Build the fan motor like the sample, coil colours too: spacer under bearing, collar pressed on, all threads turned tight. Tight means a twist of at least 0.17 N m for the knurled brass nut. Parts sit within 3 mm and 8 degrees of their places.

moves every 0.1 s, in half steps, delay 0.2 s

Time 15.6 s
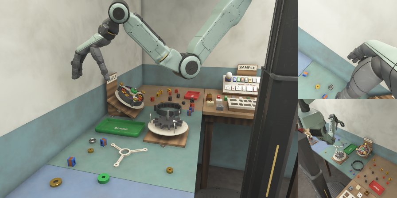C518 R447541452500600500404500527115t519487648i527625649m505626650r484626645e542535472

hold
Rm500498500
Ri497500500m500477498r500488501
Ri495500500m501448482r500451492
Ri493500499m502436455r502430465
Rm502455450r503442438
Rm502481465r503474446
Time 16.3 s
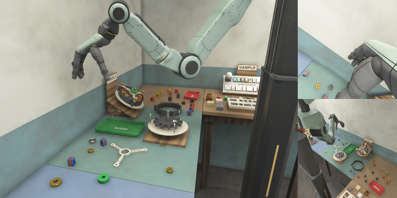C518 R447541452500600500404500527098t519487648i523624649m506584639r483590643e542535472

Rm501496487r501495471
Rm500499492
Ri500501500
R510508513500498500500t500503501i500497500m500500496r500500499
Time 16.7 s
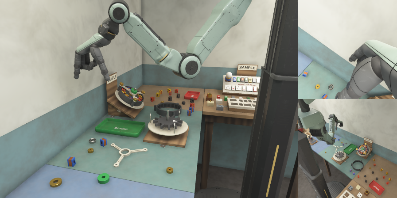C518 R447541452500600500404500527081t520487647i520621650m508553595r486548581e542535472

R526518532498492499500t500507501i500493500
R541530554500488497500t500510501i500491500
R552540573500484497500t500511500i500491500
R559544578498482496500t500510500i500490500
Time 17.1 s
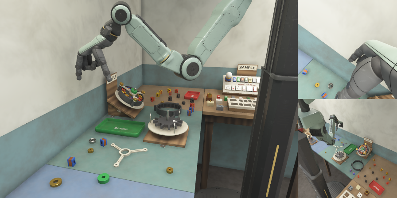C518 R450543457501600500403501523072t520492649i520615650m508553590r487548580e547539477

R559544578499482494500t500510500i500490500
R560544576501484496500t500510500i500489500
R561544575501486496500t500511500i500490500
R564544574501486496500t500511500i500489500
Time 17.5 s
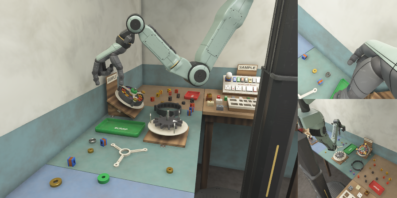C518 R463553474503600500401503510053t520506649i520602650m508553590r487548580e561549488

R567544574501486496500t500510500i500489500
R568542572499488494500t500510500i500489500
R569542571499492494500t500510500i500495500
R571542569501492496500t500505500
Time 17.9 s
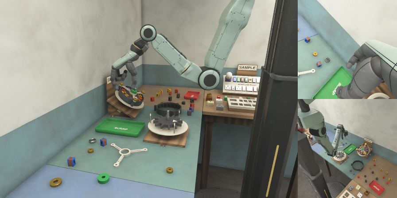C518 R478563490505600500400505499033t520519649i520588650m508553590r487548580e577554495

R573540566501492496500t501513497i502484496m500500498r500500498
R576538566t500499500i500498500m500499500r500501500
R576538566502496497500t499501501m500500501r500500501
R577540564t500508499i500495499m500501500r500500501
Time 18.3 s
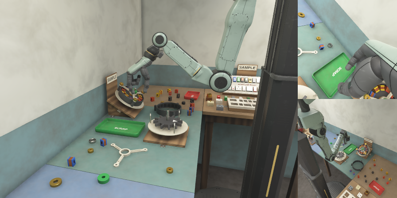C518 R494572505508600500401508493015t520531648i521577648m508553589r487548579e593557497

R578538562501500496500t502529492i504473491m500500497r500500497
R581538559502500494500t500499500i499503500m500500501r500499500
R583536559502500494500m500500501r500500501
R585536557501502496500
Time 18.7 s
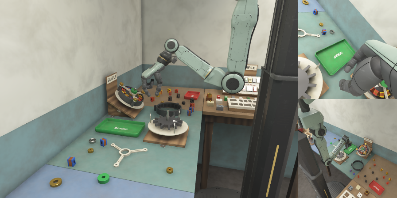C518 R512580519510600500401510491000t521546645i523564645m508553588r487549578e607557492

R585534557501504496500i499506501
R584534554501506496500
R583534553502506494500
R583534553502504494500
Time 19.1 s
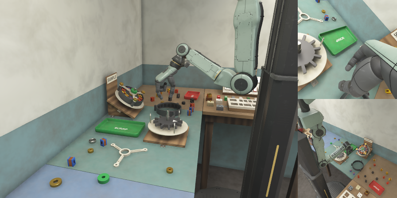C518 R531588532512599500401512493019t519530649i520582650m508553589r487548580e614556483

R581532555502504494500
R581532555502506494500
R581532552
R575530547501504496500
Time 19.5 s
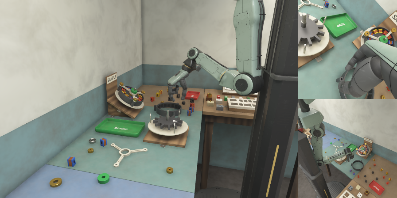C518 R549595543514599500401514497019t519529649i520582650m508553589r487548580e611555476

R560524541501504496500
R539516528
R517508513
hold
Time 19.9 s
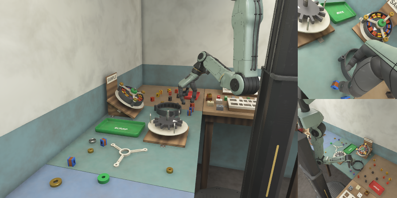C518 R564601553515599499401515500019t519529649i520582650m508553589r487548580e606556477

hold
hold
R502498501501502498500
R500508503
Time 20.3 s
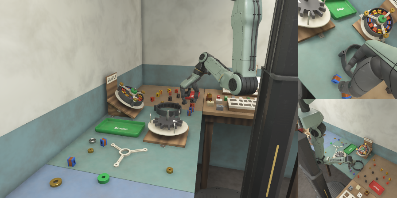C518 R565601553516599500401516500019t519529649i520582650m508553589r487548580e606556477

R498532503
R498550503
R499554502
R500548500
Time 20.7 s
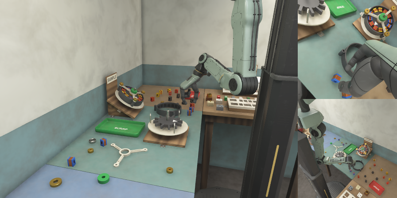C518 R565606554517599500401517501019t519529649i520582650m508553589r487548580e607556477

R500538500
R500526500
hold
R500502500
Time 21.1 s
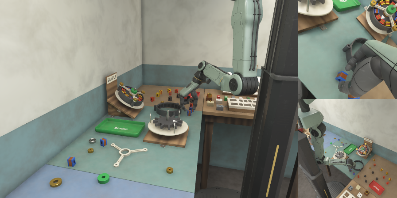C518 R565616554517599500401517501019t519529649i520582650m508553589r487548580e607556476

hold
hold
R501500498t500503500i500499500
Rt500505500i500496500
Rt500505500
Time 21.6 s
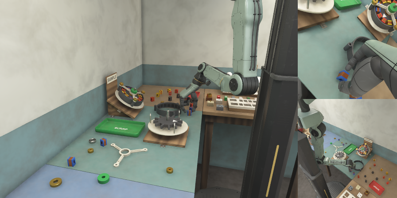C518 R565617554517599500401517501019t519530649i520582650m508553589r487548580e607556476

Rt500504500i500496500
Rt500504500i501496500
Rt500504500
Rt500504500i501496500
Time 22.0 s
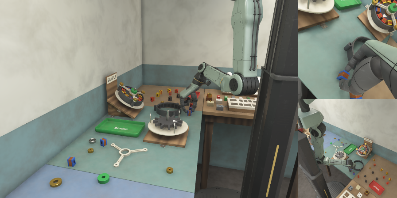C518 R565617554517599500401517501011t520536649i521578650m508553589r487548580e607556476

Rt500499500i500501500
Rt500503499i500497499m500500499r500500499
Rt500507498i500493498m500500496r500500496
R500496500
R500486500t501507498m500500496r500500496
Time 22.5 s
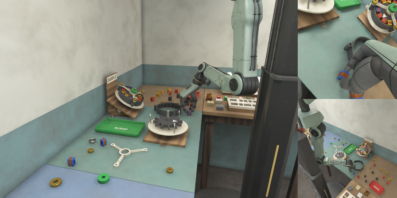C518 R565617554517599500401517501008t520538648i521576650m508553588r487549578e607556476

R500466500m500500496r500500497
R498446499m500500496r500500497
R494424498m500500496r500501497
R485408496500504500500
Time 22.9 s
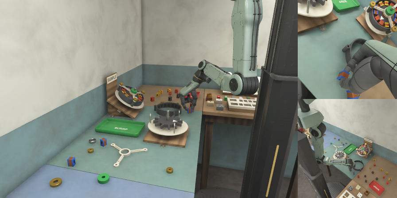C518 R565609554516599500401516501007t520538648i521575650m508553582r487549574e607556476

R466408492498510499500m500500496r500501497
R447420487498516499500
R428444485500522500500m500500497r500501497
R416466481499526502500
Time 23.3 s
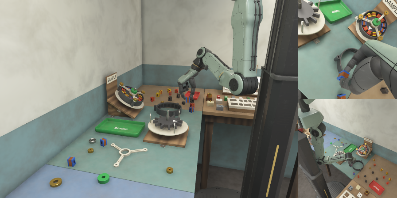C518 R558590552517599499402517508007t520538648i521575650m508553578r487550570e608556479

R414482477499528502500
R418492475499528502500m500501499r500501499
R423500469500530503500
R431502462500532503500
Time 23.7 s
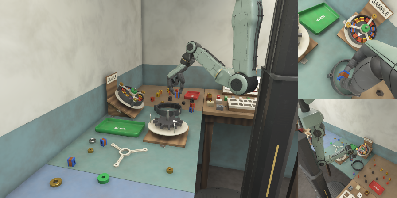C518 R540585547517598495406518528007t520538648i521575650m508553576r486551568e610557485

R441500455500532503500
R451500449500534503500
R457502444499536502500
R464502442500534500500
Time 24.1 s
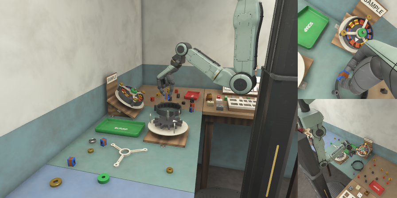C518 R526585538515599492416517551007t520538648i521575650m508554576r486551568e612557488

R469500441499534502500
R475500438499534502500
R479500436499534502500
R483500434499534502500
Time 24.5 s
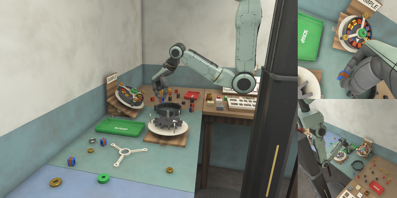C518 R519585524512599488432517571007t520538648i521575650m508554576r486551568e613557492

R487500442500530500500
R490500454498524499500
R495500471497516500500
R499500489
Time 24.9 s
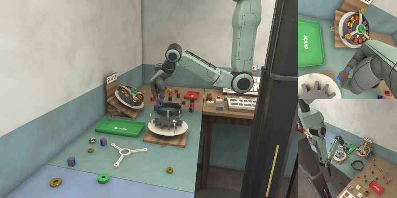C518 R516585511508599487450516585007t520538648i521575650m508554576r486551568e609557494

hold
R500500500
hold
R500508500
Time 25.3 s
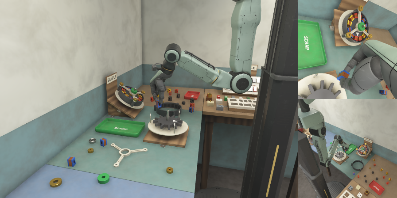C518 R516585510508599486452516586007t520538648i521575650m508554576r486551568e609557495

R500526500501498498500
R500538500
R500540500
R500538500
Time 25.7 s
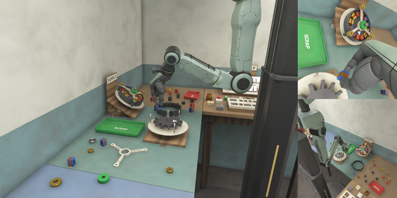C518 R516590510509599486452517586007t520538648i521575650m508554576r486551568e610557495

R502536501
R502532501t500505499i501493498
R500530500
R500524500
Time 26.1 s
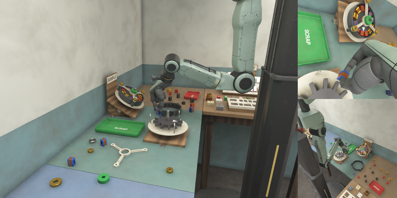C518 R516598510509599486451517586007t520538648i521575650m508554576r486551568e613557495

hold
hold
hold
R500500500
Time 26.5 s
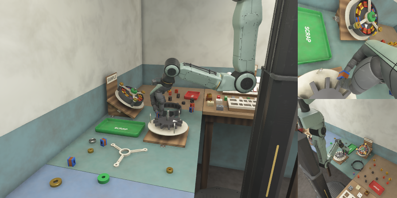C518 R516602510509599486452516586008t519538648i521575649m508554576r486551568e614557495

R500502500500502500500
R501502498502506501500
R504502495500508503500
R505502494
R503502492500502500500
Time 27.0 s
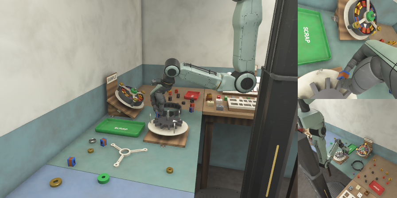C518 R516602509507599486454516588008t519538648i521575649m508554576r486551568e614557495

R504502491
R504502491
R506502489
R507502490
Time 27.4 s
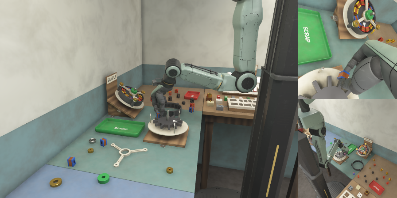C518 R517602508507599486455515588008t519538648i521575649m508554576r486551568e615557495

R509500489504500501500
R507500488508500503500
R507500488508500503500
R506500489505500504500
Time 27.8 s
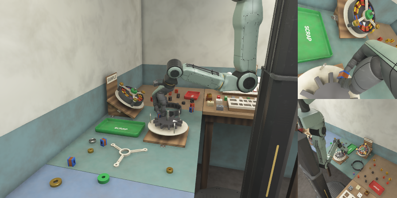C518 R518602506506599489455512589007t519538648i521575649m508554576r486551568e616556496

R506500489503500502500
R506502489
R506502492
hold
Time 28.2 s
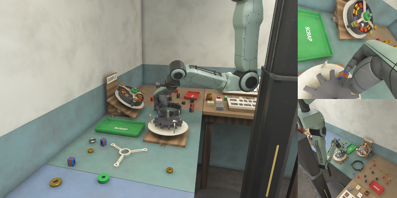C518 R519601504504600492455509589006t519540648i521576650m508554576r486551568e618556497

hold
R501502498
hold
hold
R500500500
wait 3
Rt501503500i501495499
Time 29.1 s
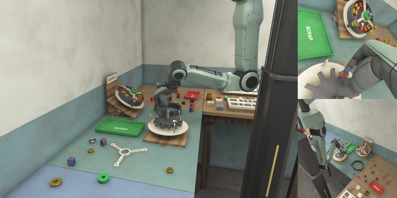C518 R519601503504600491455509589007t519539648i521576650m508554576r486551568e618556497

Rt500501500i500499500
R501502498t500499500i500501500
hold
Rt500498500i500501500
hold
Rt500495500i499503500
Rt500491500i499505499m500499505r500498504
Rt500489501i499505500m500499507r500497507
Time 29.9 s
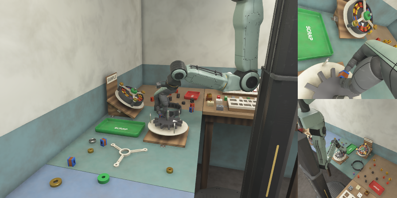C518 R520601503504600492455509589009t519539648i521578650m508554576r486551568e618556497

Rt500490501i500502500m500500507r500497508
Rt500493501m500501505r500499507
Rm499501504r500500505
R498492499
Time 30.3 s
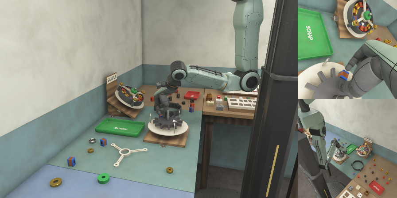C518 R520602503504600492455509589022t519527649i520583650m508553583r487548576e618556497

R500472500t501500500m500500503
R500450500
R500430500t500503500
R500424500t500504500m500499502
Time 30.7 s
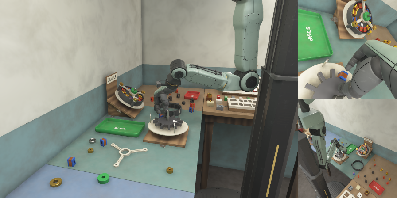C518 R520597503504600492455509589024t520525649i520583650m508554587r487548579e617556497

R497438500
R499460502
R500480500501500498500
hold
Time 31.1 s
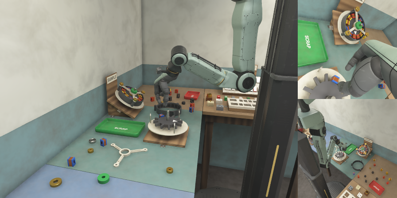C518 R519583503504600492455509589020t520529649i520583650m508553589r487548579e613557496

hold
hold
Rt499498500i499503501
Rt499488502i499515502
Rt499473502i499530501
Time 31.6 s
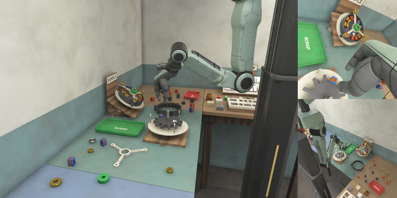C518 R519581503504600492455509589020t520529649i520583650m508552589r487548579e612557496

Rt500464499i500535498
Rt501471496i501525496
hold
Ri500504499
